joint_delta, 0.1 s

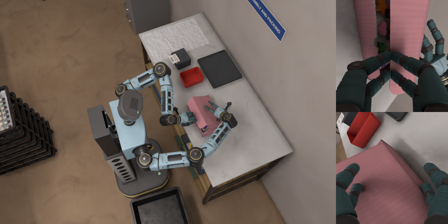R joints 94 21 -95 54 -39 66 -113, 603 -1 899, -3 77 -64, 70 -44 -56, 99, tips 19 -58 131, 19 58 131, -19 59 131, -19 -61 130. L joints 113 7 -100 120 -123 97 117, 439 -34 922, 81 5 -58, 58 4 81, 0, tips 18 5 130, 19 -7 131, -19 -8 132, -19 5 129. Torso joints 543. Base. Camera 90 -712 2519, 12 44 -89, 95 -32 -3

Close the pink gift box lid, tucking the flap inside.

R500504499511499495504501t500500501i500500500m500483503r500505501 L512443422516407540591500t500497499i500509497m500511496r500496498 B500500500
